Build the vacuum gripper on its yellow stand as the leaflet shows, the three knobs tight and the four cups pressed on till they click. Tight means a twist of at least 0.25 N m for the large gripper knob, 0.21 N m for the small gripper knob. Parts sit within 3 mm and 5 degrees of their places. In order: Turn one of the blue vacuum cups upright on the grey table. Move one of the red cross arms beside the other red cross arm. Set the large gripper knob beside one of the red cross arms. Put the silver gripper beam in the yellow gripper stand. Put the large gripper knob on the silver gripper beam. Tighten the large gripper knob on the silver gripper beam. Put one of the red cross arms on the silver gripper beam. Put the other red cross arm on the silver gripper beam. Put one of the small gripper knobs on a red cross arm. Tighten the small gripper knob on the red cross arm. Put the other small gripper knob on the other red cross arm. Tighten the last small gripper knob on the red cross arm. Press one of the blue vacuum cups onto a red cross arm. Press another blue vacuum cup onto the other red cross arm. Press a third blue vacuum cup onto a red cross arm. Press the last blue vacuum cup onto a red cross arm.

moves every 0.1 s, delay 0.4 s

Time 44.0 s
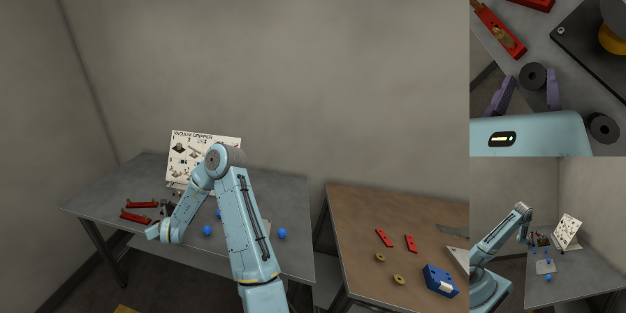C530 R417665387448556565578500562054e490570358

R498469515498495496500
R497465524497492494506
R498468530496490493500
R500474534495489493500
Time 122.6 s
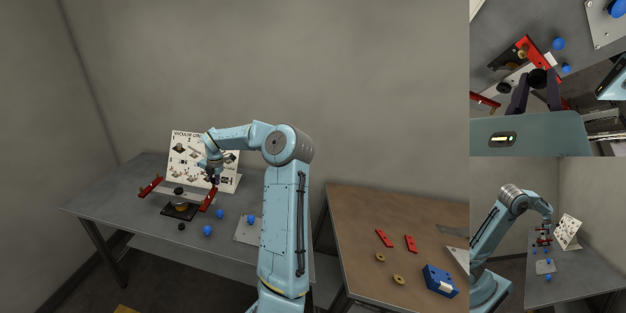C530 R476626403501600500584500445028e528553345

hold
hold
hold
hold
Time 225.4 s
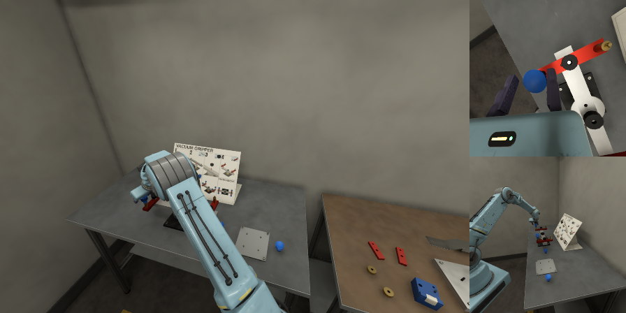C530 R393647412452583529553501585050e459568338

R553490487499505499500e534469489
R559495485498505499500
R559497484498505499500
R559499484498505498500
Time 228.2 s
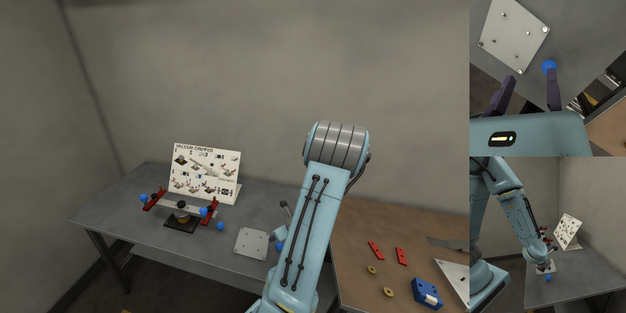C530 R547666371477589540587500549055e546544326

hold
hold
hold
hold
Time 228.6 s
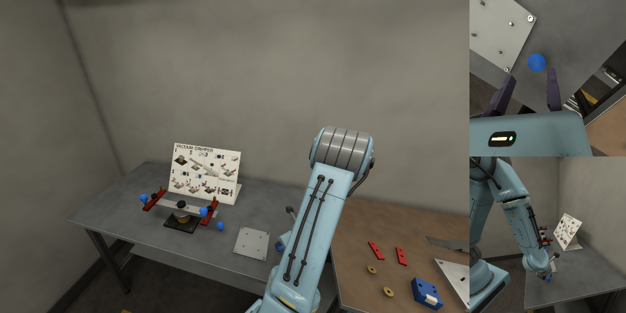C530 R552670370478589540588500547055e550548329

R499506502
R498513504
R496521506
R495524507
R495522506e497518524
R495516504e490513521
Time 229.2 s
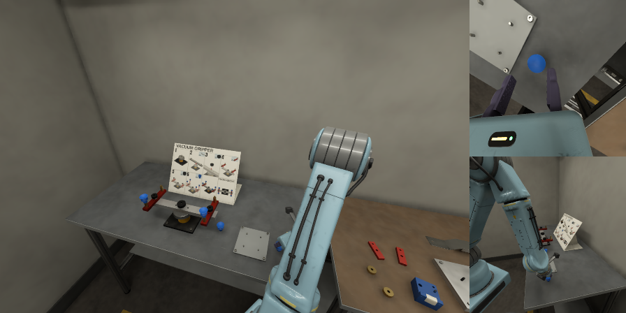C530 R551672371478589540588500547055e550548330

R495508502e489507514
R497503501e491503508
hold
hold
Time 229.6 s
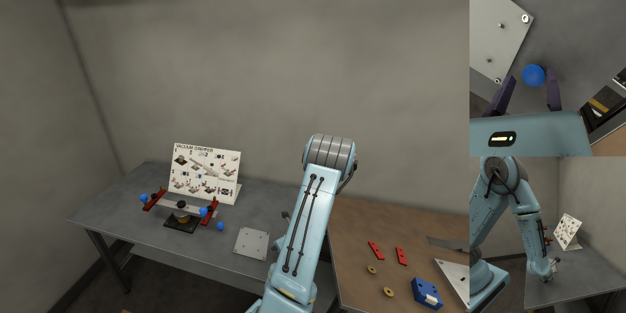C530 R549682373478589540588500547055e551556340

hold
R499500500500500500480
hold
hold
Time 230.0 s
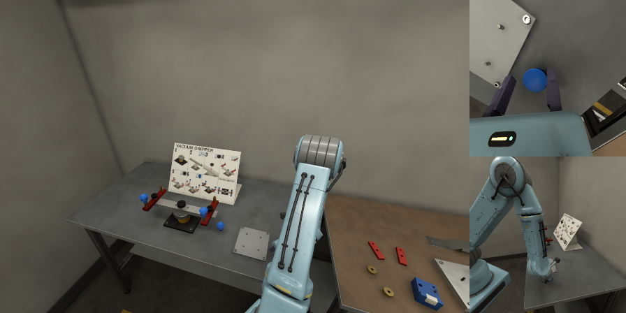C530 R548683374478589540588500547055e547558344

hold
hold
hold
hold
hold
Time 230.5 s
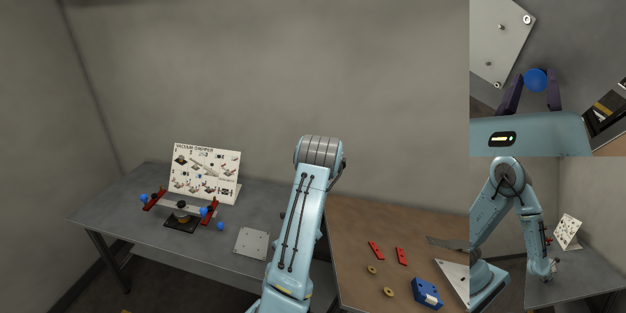C530 R548683374478589540588500547035e547558344

R501497499
R501493497
R502485494
R503477493
R501467494
R495459498
R486456506
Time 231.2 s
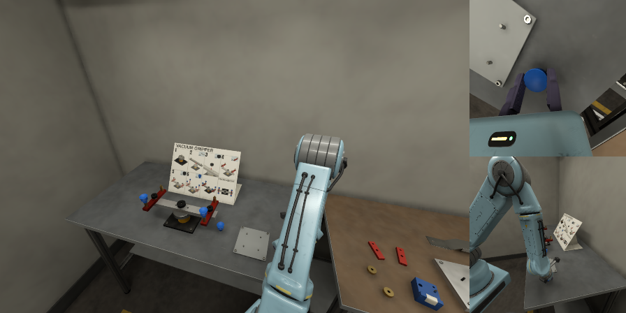C530 R548681373478589540588500547035e547556342

R477455514
R469460520
R462463524
R458469527
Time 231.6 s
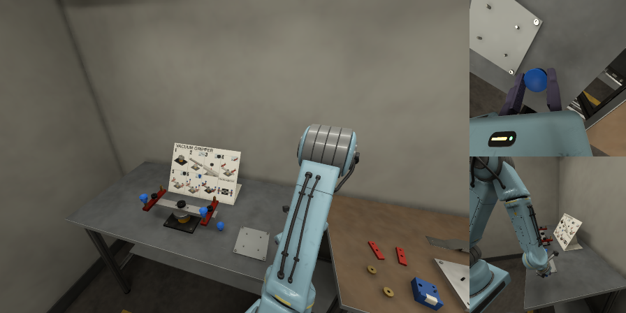C530 R548668371478589540588500547035e543545330

R455473529
R453480530
R451484531
R451489531
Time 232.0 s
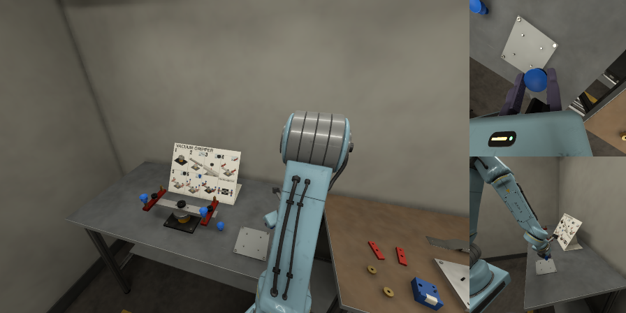C530 R535649379478589540588500548035e529536318

R450491532
R450495532
R450500531
R453504530
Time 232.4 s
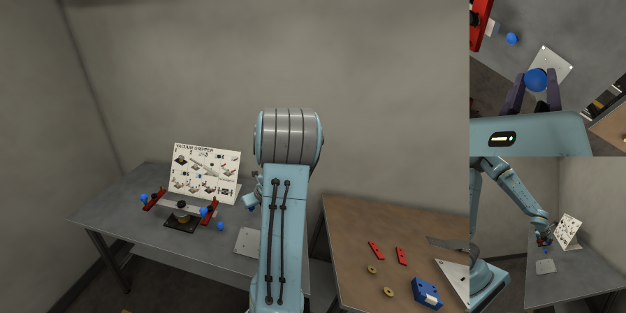C530 R515640392478589540588500548035e516534318

R458507526
R469510519
R480511513
R491508506
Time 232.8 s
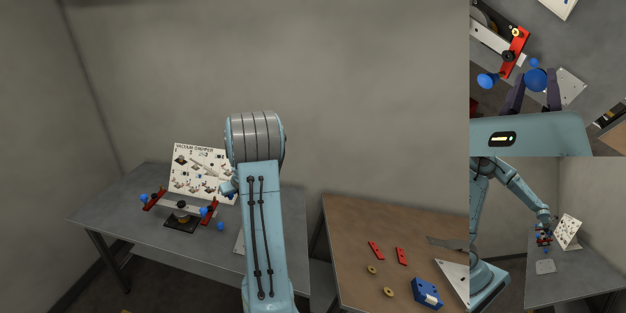C530 R493638406478589540588501547035e503538325

R497505502
hold
hold
hold
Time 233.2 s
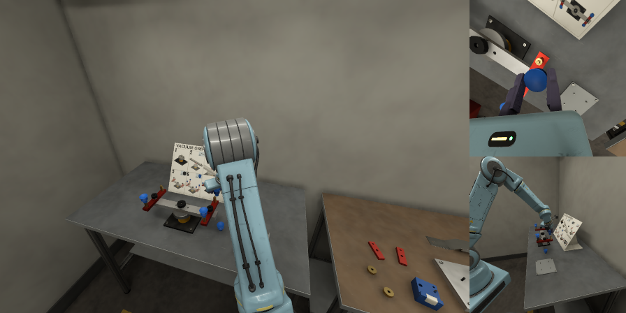C530 R478641415478589540588501547035e494544332

hold
hold
R499501502
R498502504
R496504505
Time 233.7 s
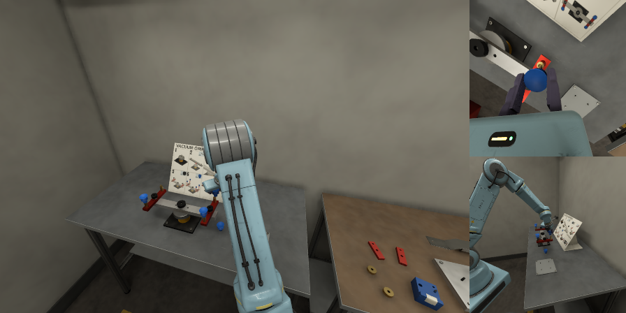C530 R477643415478589540588501547035e493545333

R496505505e500504506
R497506504e502503506
R499506502
R500506500
R500506500
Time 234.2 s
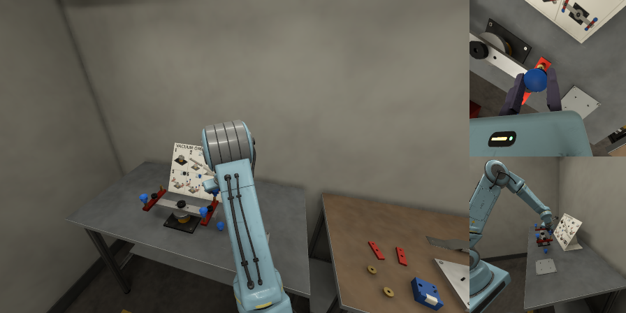C530 R477644417478589540588501547035e493546334

R500505500
R500504500
hold
R500501500
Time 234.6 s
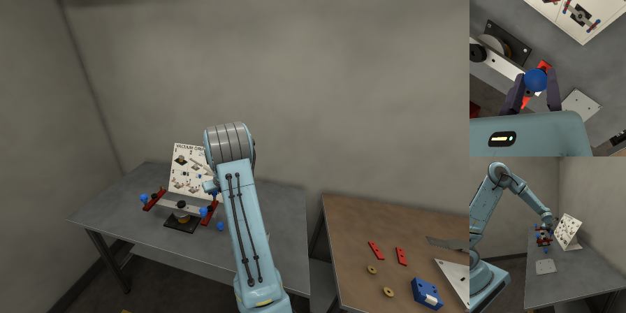C530 R476646418478589540588501547035e493548337

hold
hold
R500501500500500500490
R500501500500500500490
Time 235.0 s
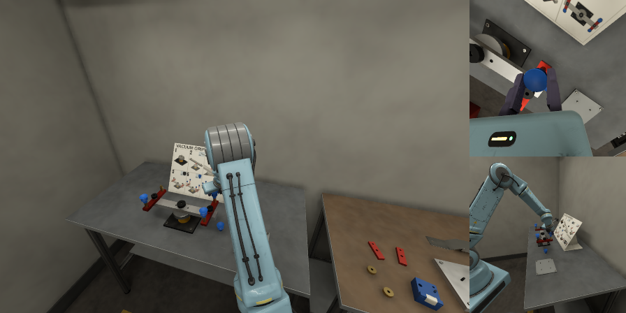C530 R476648418478589540588501547035e493548338

R500500500500500500490
hold
hold
hold
R501502500
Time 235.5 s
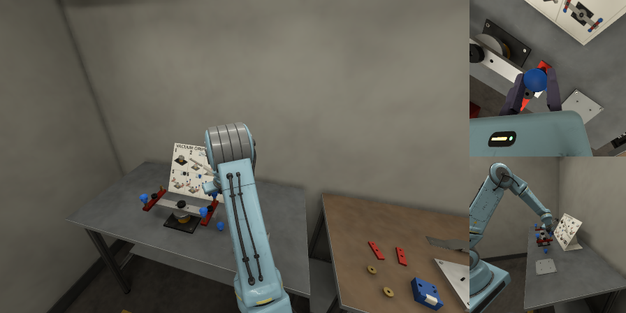C530 R476648418477589540588501547035e493548338

R501504500
R501506500
R500509500
R500512501
R500514501
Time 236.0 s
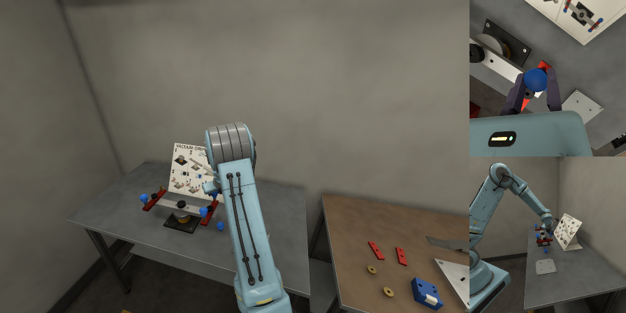C530 R476648418477589540588501547034e494548338

R501514501
hold
R501512500
R501507500
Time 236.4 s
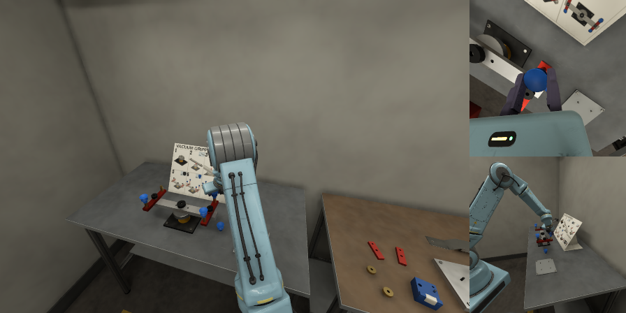C530 R475648418476588541588502547034e494548339

R501502500
R501497500
R501495500
hold
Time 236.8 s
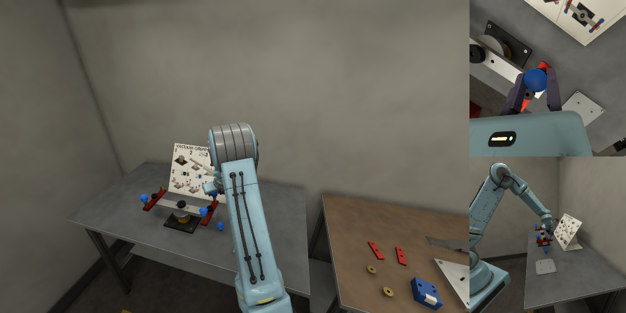C530 R476648418476588541588502547034e495548339

hold
R501497501
R500499501501500499516
hold
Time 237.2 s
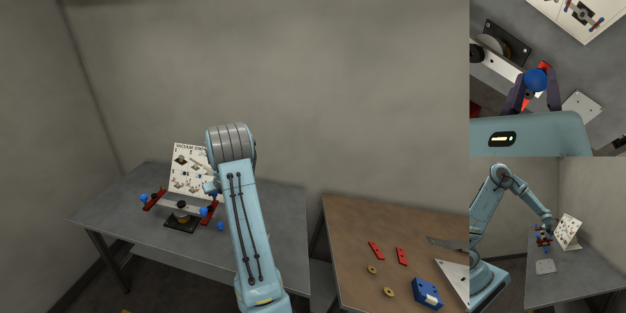C531 R476648417477589539588502547034e494548337

hold
hold
hold
R500501500
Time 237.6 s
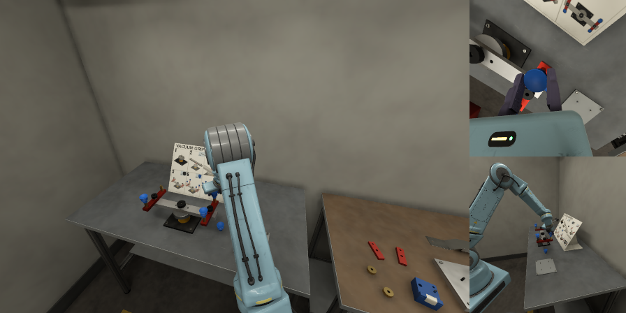C530 R476648418478589540588501547041e493548338

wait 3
R501499500
R502496501
R502489501
R502480501501499501500
R503468498502497502500
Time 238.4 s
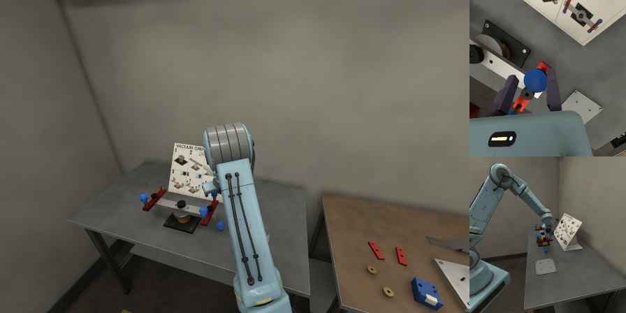C530 R476648418478589540588500547050e493548338

R506460493503494503505
R510462483505491504500
R514471475506490505500
R515488473506490505500
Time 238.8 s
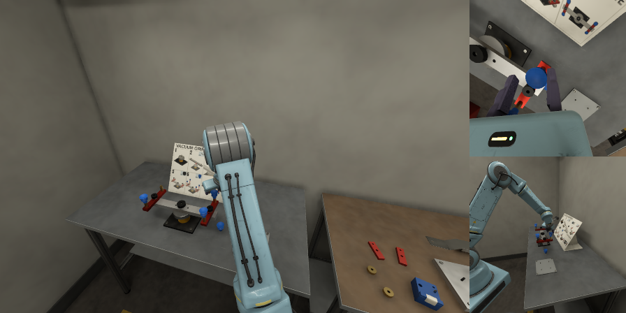C530 R476643418477589541588500548050e493547335

R513505474506491504500
R512515477505493504500
R510522482504495503500
R507528488503496502500e523507513
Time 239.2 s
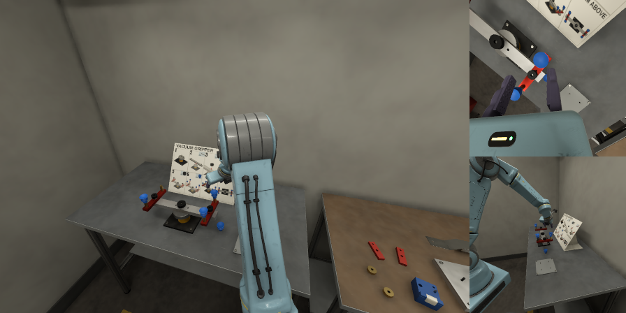C530 R481628411467584543581501558055e503538324

R505530490502496501500e522510517
R505533491e515512522
R502538494e502516528
R500542498500499500500e493520532
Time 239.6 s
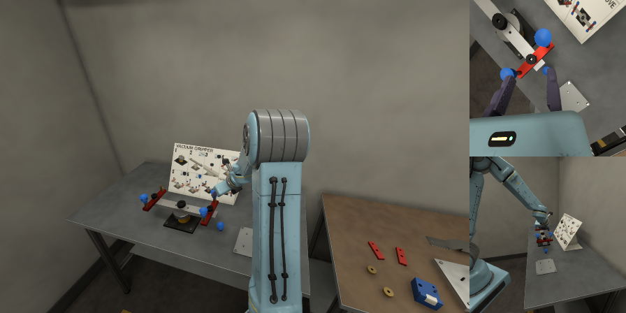C530 R486633402458578546575501567055e515536321

R499541500
R499536501
R499533502
R498527502
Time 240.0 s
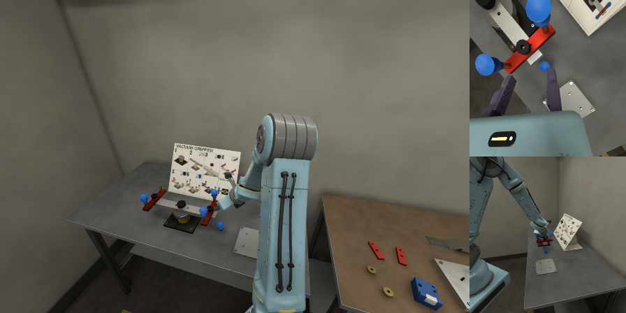C530 R487648398456577546572500569055e521541331

R499518501
R499511501
hold
R500500500
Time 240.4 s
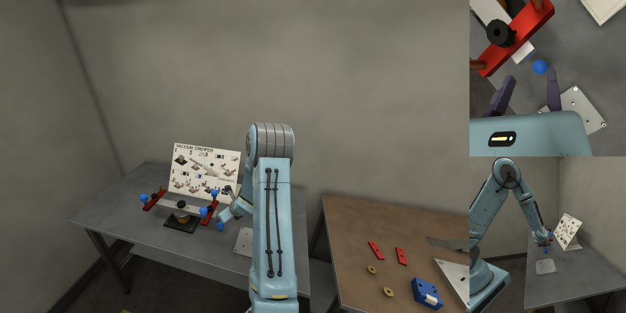C530 R487664398455577546572500570055e516551344

hold
hold
hold
hold
